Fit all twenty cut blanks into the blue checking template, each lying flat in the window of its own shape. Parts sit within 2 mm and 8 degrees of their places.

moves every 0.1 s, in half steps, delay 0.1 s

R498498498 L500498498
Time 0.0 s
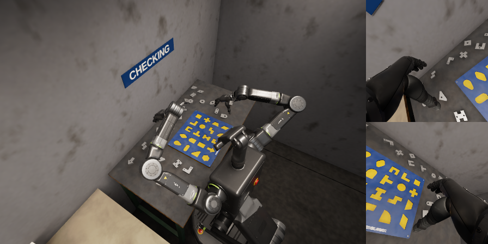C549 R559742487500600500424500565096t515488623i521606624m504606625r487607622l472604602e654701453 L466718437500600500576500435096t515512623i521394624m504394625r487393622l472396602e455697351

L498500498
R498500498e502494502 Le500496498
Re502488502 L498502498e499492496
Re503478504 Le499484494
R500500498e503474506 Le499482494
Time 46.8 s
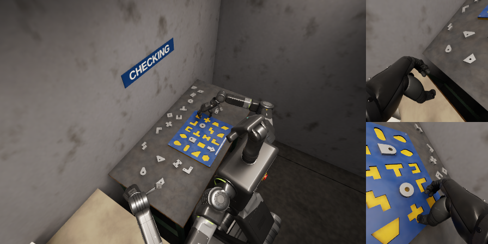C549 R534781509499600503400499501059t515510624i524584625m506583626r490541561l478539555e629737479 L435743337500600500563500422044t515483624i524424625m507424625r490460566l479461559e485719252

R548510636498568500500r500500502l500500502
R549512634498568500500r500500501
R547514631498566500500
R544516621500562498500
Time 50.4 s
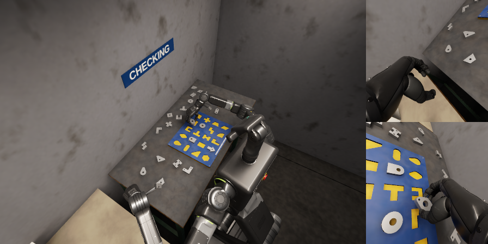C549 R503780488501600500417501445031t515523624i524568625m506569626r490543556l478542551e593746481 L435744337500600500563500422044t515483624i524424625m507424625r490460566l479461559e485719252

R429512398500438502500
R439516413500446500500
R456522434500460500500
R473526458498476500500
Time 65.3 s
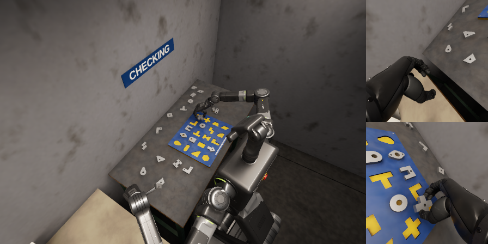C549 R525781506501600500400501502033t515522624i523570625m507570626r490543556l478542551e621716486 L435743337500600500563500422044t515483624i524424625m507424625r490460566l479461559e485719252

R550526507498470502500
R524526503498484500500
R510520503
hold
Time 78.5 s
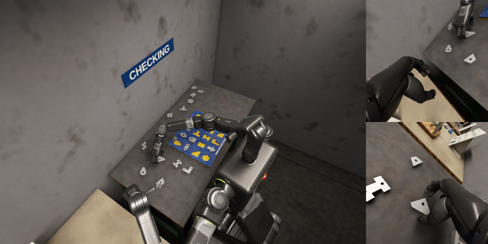C549 R449790419500600499456500410060t515510624i524584625m506585626r490540566l479539560e532732450 L435744337500600500563500422044t515483624i524424625m507424625r490460566l479461559e484719252

hold
R504498503
hold
hold
hold
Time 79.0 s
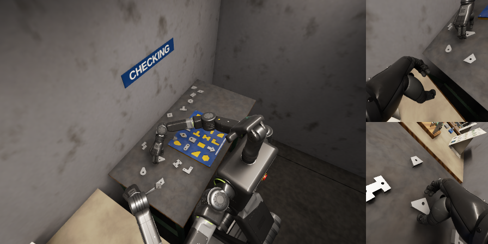C549 R449790419500600500456500410060t515510624i524584625m506585626r490540566l479539560e532732450 L435744337500600500563500422044t515483624i524424625m507424625r490460566l479461559e484719252

R504512501t500501500i500499500m500498500
R504522503t500507500i500493500m500493500
R502520502t500512500i500488500m500488500
Rt500512500i500488500m500487499
R502500500t500511500i500488500m500488499
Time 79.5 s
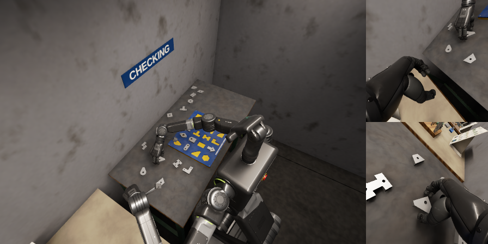C549 R449793420500600499456500410043t515517624i524576625m506576626r490540566l479539560e532733449 L435744337500600500563500422044t515483624i524424625m507424625r490460566l479461559e484719252

Rt500508500i500495500m500494500
R504498501t500503499m500498499
R506494503t502516496i499493498m500493497r500501498l500501498
R518480504500496500500t503528491i498487496m500486494r500500497l500500497
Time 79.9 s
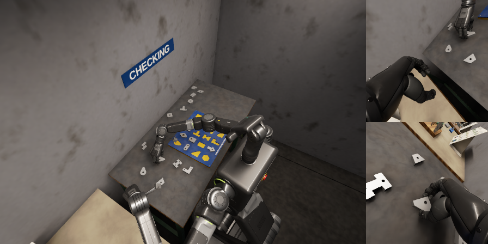C549 R449793419500600499456500410034t515522625i524571626m506571626r490540566l479539560e532733450 L435744337500600500563500422044t515483624i524424625m507424625r490460566l479461559e484719252

R535464507500490500500t503531489i498485495m500485494l501500497e521482539
R569460511500478500500t503532489i498482495m500483494r500500497l501500497e542480564
R599466515500470500500r500500497e558486576
R621472518500464500500i497483495l500500498e572494580
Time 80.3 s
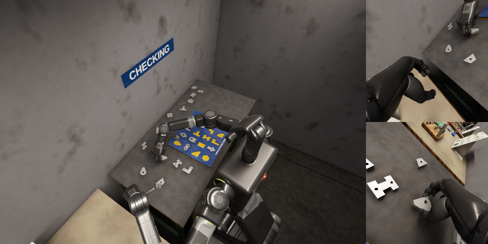C549 R457788421500600500464500407030t515524624i525569625m506570625r490540562l479539556e540731461 L435744337500600500563500422044t515483624i524424625m507424625r490460566l479461559e484719252

R626474521500462500500t503529490i497484495m499484494r500500497l500500498e577492575
R628478521500460500500t503527491i497486496m499486495l500500498e574494564
R629482519498460498500t502524493i497487497m500487496r500501497l500501498e573496556
R629482519498460498500t502523493i497488497m500488496l500501498e574496550
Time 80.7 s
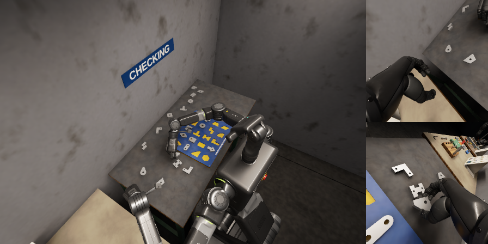C549 R481784424499600501488500401030t515524624i525569625m505569625r491540559l479540553e555730474 L435744337500600500563500422044t515483624i524424625m507424625r490460566l479461559e485719252

R626484521498460498500t502522494i498488497m501489496e574494546
R616492520500464500500t502520494r499501499l500501499e570494538
R601502516500468498500t501520495i498488497m501489496r499501499l500501499
R575514512500478498500t501519495i498489497m500490496
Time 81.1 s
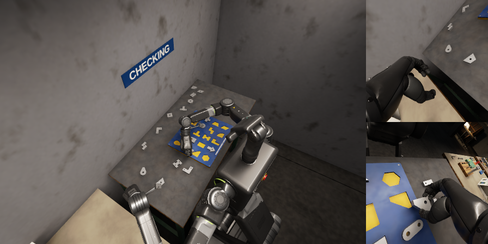C549 R502782427499600500510500401031t516524624i525570626m506569625r490541557l479541552e566729480 L435744337500600500563500422044t515483624i524424625m507424625r490460566l479461559e485719252

R547524508498486498500r500501499
R524524505498492498500
R510518501t501522494i498489497m500489497r500502499
R502508502t502523493i497488497m500489496
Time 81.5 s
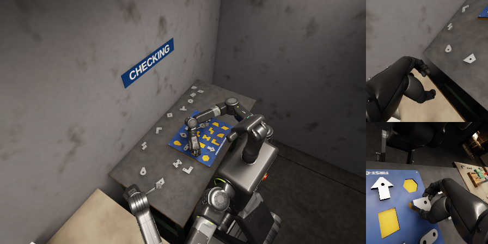C549 R513786428500600500521500402031t516523624i525569625m506569625r490542556l478541551e573731482 L435744337500600500563500422044t515483624i524424625m507424625r490460566l479461559e485719252

hold
hold
hold
R500504502500500502500
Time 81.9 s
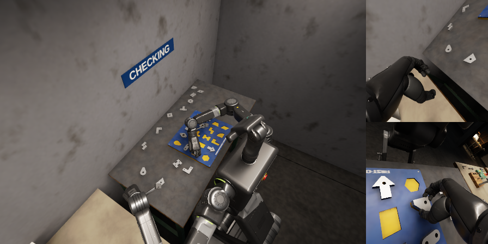C549 R513787428501600500522500402031t516523624i524569625m505569625r490543556l478541551e573732482 L435744337500600500563500422044t515483624i524424625m507424625r490460566l479461559e485719252

R500510502497500504500
R500512502t501523493i498487496
R500510502
R500506502500500502500
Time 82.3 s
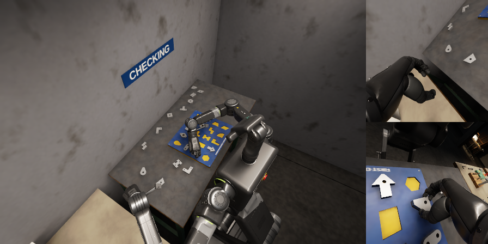C549 R512789428499600499522499402031t516523624i524569625m505569625r490543556l478541551e574733482 L435744337500600500563500422044t515483624i524424625m507424625r490460566l479461559e485719252

Rt501524493m501488496
hold
hold
R502500500t501513497i499493498m500494498
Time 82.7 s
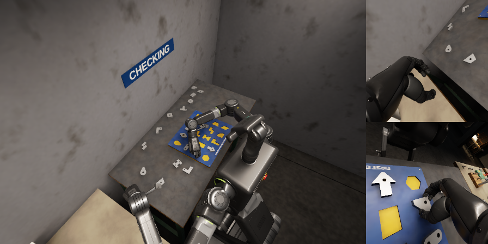C549 R512790428498600499522499402031t515523624i524569625m506569625r490543556l478541551e574733482 L435744337500600500563500422044t515483624i524424625m507424625r490460566l479461559e485719252

Rt501500500i499500500m499500500
Rt500499500i500501500m499501500
R502494502t500498500i500502500m500501500
R502484502t500498500i500502500m500502500
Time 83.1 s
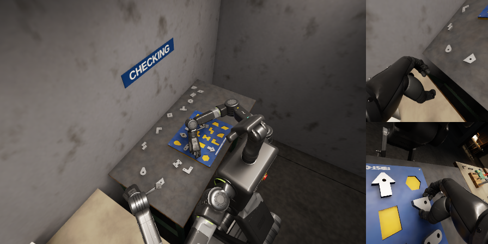C549 R512790428498600499522499402033t516522624i524570625m505570626r490543556l478541551e574733482 L435744336500600500563500422044t515483624i524424625m507424625r490460566l479461559e485719252

R500470500t500498500i500502500m500503500
R495460489500508500500t500492500i499508500m500509500r500498503l500500502
R489460474500520500500t500488500i499513500m501514500r500497504l500499503
R481476449500540498500t500484500i499517500m501517500r500498507l501498506e492486501
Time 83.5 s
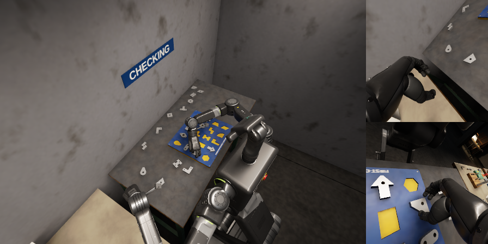C549 R512784427499600499519499402045t515517624i524576625m505576626r490542557l478541552e574731482 L435744337500600500563500422044t515483624i524424625m507424625r490460566l479461559e485719252

R471496428500554498500r500499505e484494496
R465508413500566498500i500507500l500500503e477500491
R464512408500570500500r500500502l500500502e470502486
R467516413500566500500r500500502l500500502
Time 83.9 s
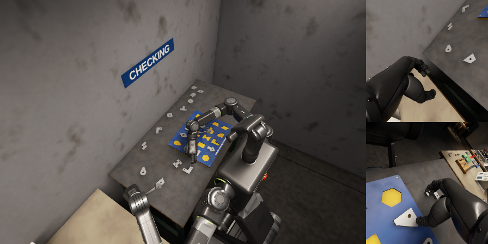C549 R506784413500600500483500401073t515503624i523591626m506591626r490540563l478540557e569730481 L435744336500600500563500422044t515483624i524424625m507424625r490460566l479461559e485719252

R470516421498558500500r500500502
R479522443498544500500r500500502
R487526464498528502500l500500501
R494520483500514502500
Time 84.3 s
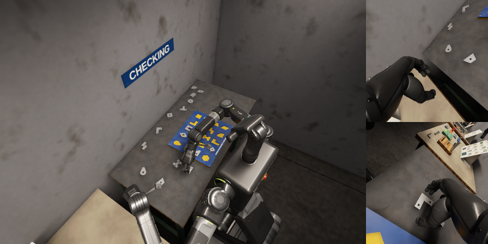C549 R500787400501600500450500413073t515503624i524591626m506591626r490540566l478540559e563732478 L435744336500600500563500422044t515483624i524424625m507424625r490460566l479461559e485719252

R499508494
hold
hold
hold
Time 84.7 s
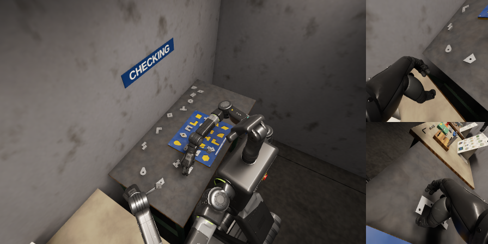C549 R500789398500600500447500415073t515502624i524591626m506591626r490540566l478539560e563733477 L435744337500600500563500422044t515483624i524424625m507424625r490460566l479461559e485719252

R499514504t500504500i500498500m500497500
R499528504t500510500i500492500m500492500
R501526504t500513500i500489500m500488500
Rt500512500i500489500m500488500
Rt500510500i500489500m500489500
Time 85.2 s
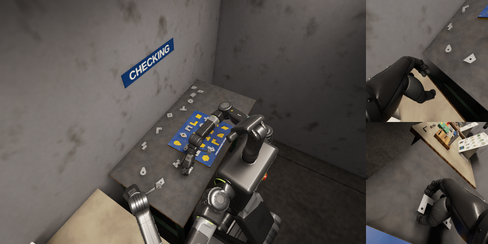C549 R500793399500600500447500415054t515513624i524583626m506582626r490540566l478539560e563735477 L435744337500600500563500422044t515483624i524424625m507424625r490460566l479461559e485719252

Ri500497500m500497499r500500499l501500499
Rt501518497i499493499m500492497r500500497l501500498
R500496502t502532492i499488498m500487495l501500497
R500490502t503533491i499486497m500485495r500500497
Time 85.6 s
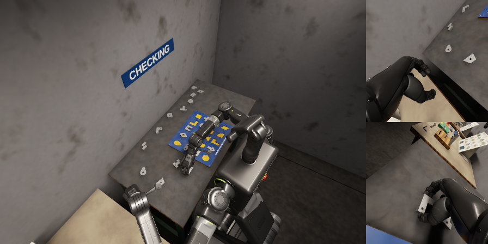C549 R500793399500600500447500415047t515516624i523578626m506578625r490540564l479540558e563735477 L435744336500600500563500422044t515483624i524424625m507424625r490460566l479461559e485719252

R499480504t503534490i499482496m499481494r500500497l500500498
R504468517m499481495r500500497l500500498
R505460537t502532491i498483497r500500497l500500498
R509460570t502530492i499485498m500483496r500500497l501501498e542466530
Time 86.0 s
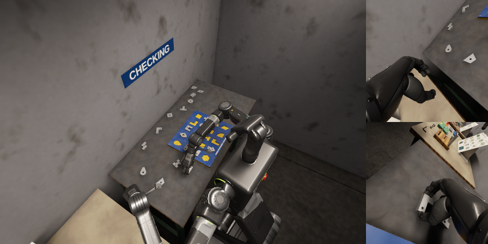C549 R500790401500600500447500415046t516517624i524578625m506578625r490540561l479540555e565732479 L435744336500600500563500422044t515483624i524424625m507424625r490460566l479461559e485719252

R513466599t502528493i499486498m500485496l501501498e562468535
R514474619t501526494i499487498m500486496r500501497l500501498e578474537
R515478625t501524494i499488498m499487496l500500498e577482529
R515482629t501522495i499489498l500501498e572486522
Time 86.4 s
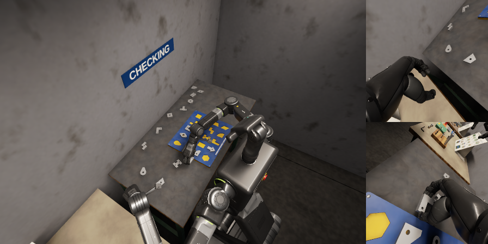C549 R502784416500600500447500415046t516517624i524578625m507578626r490540558l479541553e575728484 L435744337500600500563500422044t515483624i524424625m507424625r490460566l479461559e485719252

R515482629t501521496m499488497r500501499e564488517
R515484629l500501499e555492511
R515484629t501523495m500488497r499501499e549494509
R517486629t501525495r499501499e539488507
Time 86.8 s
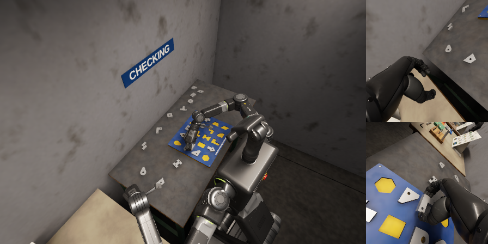C549 R505781441500600500447500415047t515516624i524578625m506578625r490542557l479542551e588726487 L435744337500600500563500422044t515483624i524424625m507424625r490460566l479461559e485719252

R517488629t502526494i499489498m500487496
R515492629t502527493i499488498r500501500
R515498629m499486496
R515508627500502498500t502528493
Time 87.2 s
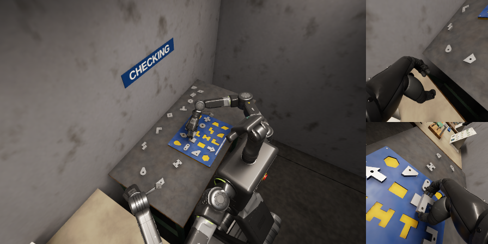C549 R508779465500600499447499415046t515516624i524578625m506578625r490542556l478542551e595724488 L435744337500600500563500422044t515483624i524424625m507424625r490460566l479461559e485719252

R515510625
R515514615e480500497
R513516601502500500500e476502497
R508522574t502526494e474504497
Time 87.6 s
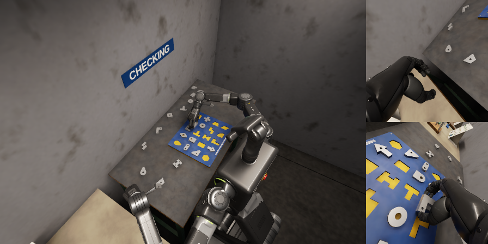C549 R512782491500600499446499416046t515516624i524578625m506578625r490543556l478542551e592725487 L435743337500600500563500422044t515483624i524424625m507424625r490460566l479461559e485719252

R506528547e480512495
R503526523e486508496
R503518506
R500508500m500487497
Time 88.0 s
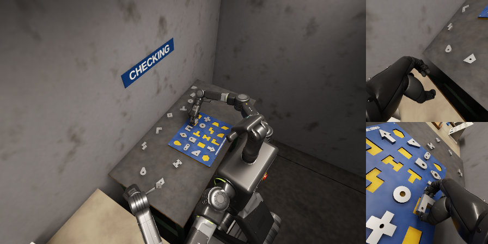C549 R513786499500600499446500416046t516516624i524578625m506577625r490543556l478542551e589727487 L435744337500600500563500422044t515483624i524424625m507424625r490460566l479461559e485719252

hold
hold
hold
R502502500502498502500t501525495i499489499
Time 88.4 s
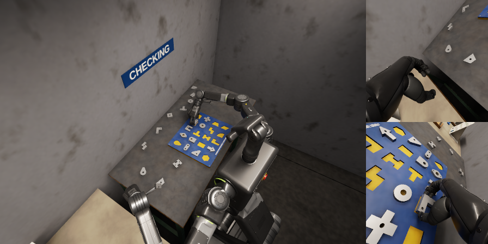C549 R513788499500600500446500416046t516516624i524578625m506578626r490543556l478542551e589727487 L435744337500600500563500422044t515483624i524424625m507424625r490460566l479461559e485719252

R502508502
R502512502
R502510500
hold
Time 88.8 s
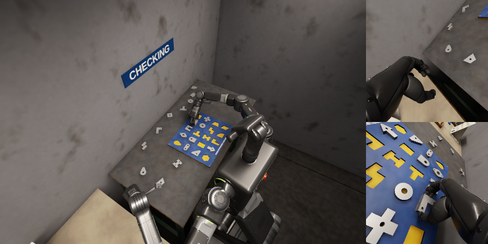C549 R513789500500600501447500415046t516516624i523578626m506578626r490543556l478542551e589728487 L435744337500600500563500422044t515483624i524424625m507424625r490460566l479461559e485719252

Rt501524495m500487497
hold
Rm500488497
hold
R502500500t500512498i500494499m500494498
R502502500t500499500i500499500m500499500
R502500500i500501500m500501500
R502498500t500499500i500502500m500502500
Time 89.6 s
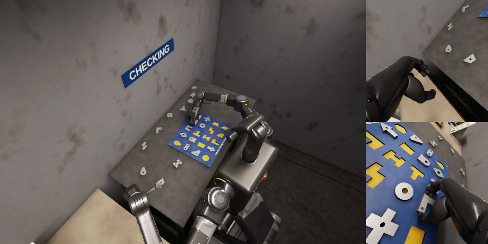C549 R513790500499600500447500415048t515515624i524578625m506578625r490543556l478542551e589729486 L435744337500600500563500422044t515483624i524424625m507424625r490460566l479461559e485719252

R500490500t500499500i500503500m500503500
R500478500t500498500i500504500m500503500
R500464500t500493500i500506500m500506500r500499502l500499503
R502458502t500495500i500504500r500498506
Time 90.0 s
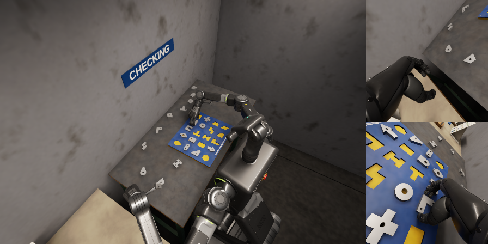C549 R513788500500600500447500415053t515513625i524581626m506581625r490543556l478542551e589728487 L435744337500600500563500422044t515483624i524424625m507424625r490460566l479461559e485719252

R500466502t500497500m500503500r500499505l501498506
R500480500r500499503
Rr500500502l500500503
R502498500r500500502l500500502
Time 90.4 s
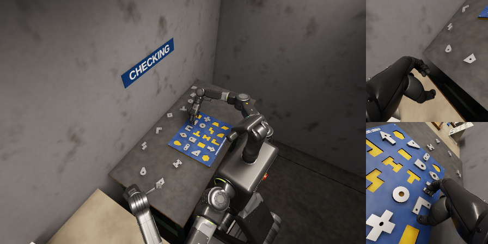C549 R513782500500600501447500415062t515508625i524585626m506585625r490541561l479540556e590726487 L435744337500600500563500422044t515483624i524424625m507424625r490460566l479461559e485719252

Rr500500502l500500502
Rr500500502 B500500501
Rr500500502 B499498510
B499494527
Rl500499501 B498489545
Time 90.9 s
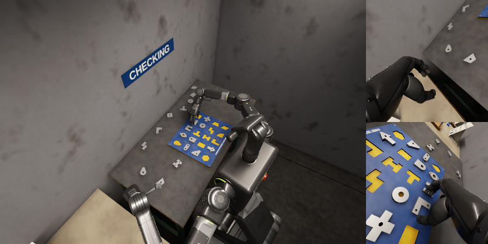C549 R511782499500600501449500414062t515508625i524585626m506585625r490541565l478540559e587726488 L435744334500600500564500423044t515483624i524424625m507424625r490460566l479461559e489719250

Rr500499501 B497486558
B497485562
B498486560
B498488550
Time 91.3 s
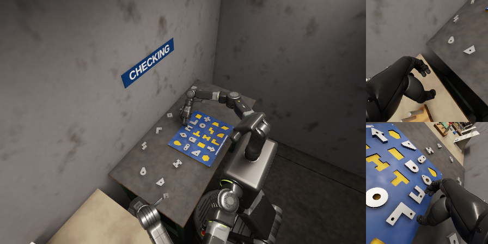C549 R494782492499600500463500407062t515508625i524585626m506585625r490540566l478539560e570726494 L447743317500600500576500435044t515483624i524424625m507424625r490460566l479461559e513719243

B498492536
B499497516
hold
hold
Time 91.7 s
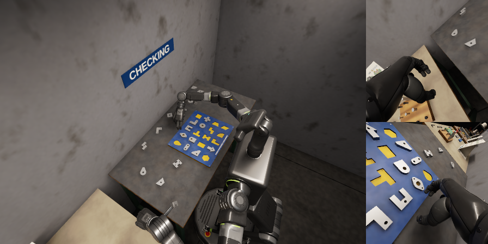C549 R485782487499600500471500404062t515508625i524585626m506585625r490540566l478539560e563726495 L453743309500600500581500442044t515483624i524424625m507424625r490460566l479461559e523719241

hold
hold
hold
R492492501500508500500
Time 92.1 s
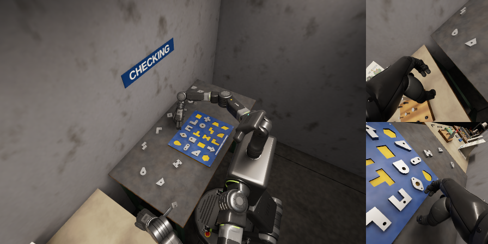C549 R485782487499600500471500404062t515508625i524585626m506585625r490540566l478539560e563726495 L453744309500600500581500442044t515483624i524424625m507424625r490460566l479461559e523719240

R476486499500520500500
R452488498500540500500
R434498497500556500500
R420506497500568500500
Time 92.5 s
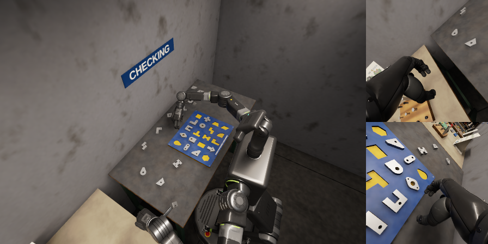C549 R479781487500600500455500411062t515508625i524585626m506585625r490540566l478539560e561725494 L453744309500600500581500442044t515483624i524424625m507424625r490460566l479461559e523719241

R415508499500572502500
R413510498500574502500e471494488
R413510498500574502500e464488485
R414510496500574502500
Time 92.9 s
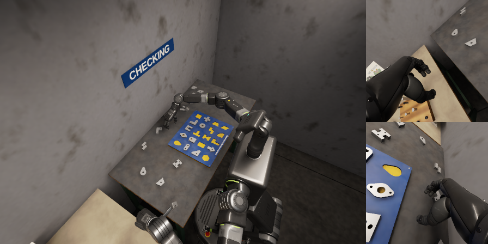C549 R465782487500600500423500436062t515508625i524585626m506585625r490540566l478539560e557726493 L453744309500600500581500442044t515483624i524424625m507424625r490460566l479461559e523719241

R416512497500574502500
R422514497500568502500
R432516499500558500500
R450522499502542500500
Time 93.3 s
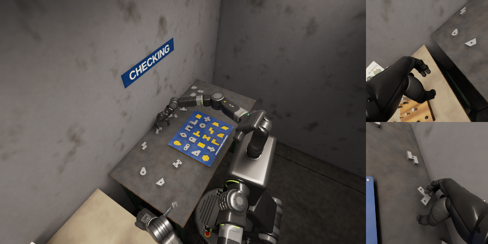C549 R447785486500600499402500483062t515508625i524585626m506585625r490540566l478539560e545724486 L453744309500600500581500442044t515483624i524424625m507424625r490460566l479461559e523719241

R468526500502528500500
R486522500
R496510501502506502500
hold
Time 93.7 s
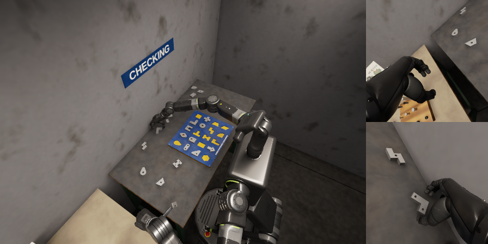C549 R441789486501600499400501499062t515508625i524585626m506585625r490540566l478539560e541724483 L452744309500600500581500442044t515483624i524424625m507424625r490460566l479461559e523719241

hold
R502496502500500500500
hold
hold
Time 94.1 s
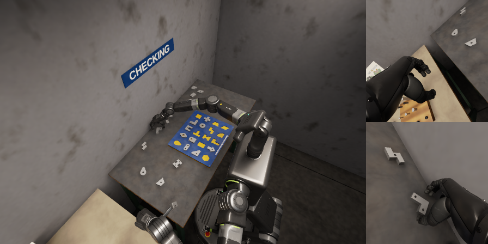C549 R441790486500600500400500500062t515508625i524585626m506585625r490540566l478539560e541724483 L452744309500600500581500441044t515483624i524424625m507424625r490460566l479461559e523719241

R506512503t500505500i500495500m500494500
R507524505t500511500i500489500m500489500
R507524507500502500500t500512500i500488500m500488500
R503510504t500511500i500488500m500488500
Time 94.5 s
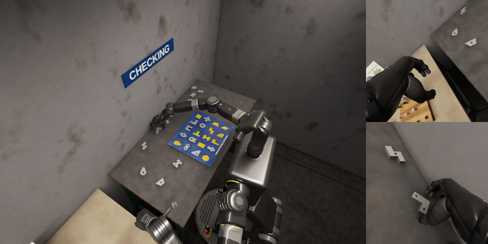C549 R442792486500600500400500500048t515515625i524578626m506578626r490540566l478539560e542726483 L452744309500600500581500442044t515483624i524424625m507424625r490460566l479461559e523719241

Rt500510500i500494500m500495500
Rt500498500i500499500m500499500
R504498501t501511497i499494498m500494497r500500499l501501499
R506494501t502523493i499487496m499488495r500500497l501500497
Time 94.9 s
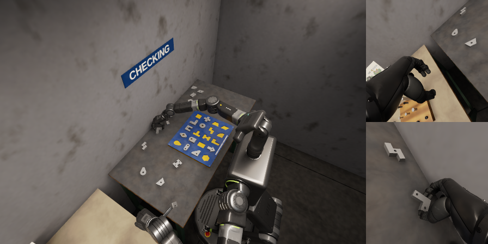C549 R442793486500600500400500501037t515520625i524572626m506572626r490540566l478539560e542726483 L452744309500600500581500442044t515483624i524424625m507424625r490460566l479461559e523719241

R519480496500496500500t503533489i498483495m499484494e516480516
R538464491500490500500r500500497l501500497e536470533
R573460482500480500500t503533489i498482495m500483494r500500497l501501497e569466554
R604466474498472500500e594476563
